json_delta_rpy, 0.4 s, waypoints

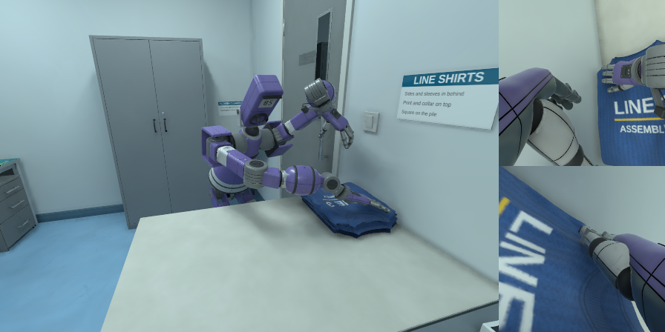R 644 184 826, 14 20 -97, 57 78 25, 24, tips 55 104 74, 27 140 100, 2 146 110, -17 145 98. L 506 144 1133, -35 37 -86, -92 -30 24, 96, tips 15 12 123, 21 -106 124, 4 -106 126, -12 -107 121. Base. Camera 1126 -679 1334, -80 52 -30, 55 83 -2

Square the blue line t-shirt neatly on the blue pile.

{"right": {"position": {"x": -9.2, "y": -22.7, "z": 22.1}, "rotation": {"roll": -0.1, "pitch": 0.2, "yaw": 1.0}, "grip": 0.31, "thumb": {"thumb_x": 0.5, "thumb_y": 0.2, "thumb_z": 0.1}, "index": {"index_x": -0.1, "index_y": 4.2, "index_z": -4.3}, "middle": {"middle_x": 2.9, "middle_y": 7.5, "middle_z": -8.5}, "ring": {"ring_x": 0.1, "ring_y": -0.3, "ring_z": -0.2}}, "left": {"position": {"x": 0.0, "y": -0.1, "z": -0.2}, "thumb": {"thumb_x": 0.1, "thumb_y": -0.4, "thumb_z": 0.4}, "index": {"index_x": -0.1, "index_y": 0.7, "index_z": 0.1}, "middle": {"middle_x": 0.0, "middle_y": -0.2, "middle_z": 0.0}, "ring": {"ring_x": 0.1, "ring_y": 0.4, "ring_z": 0.8}}}
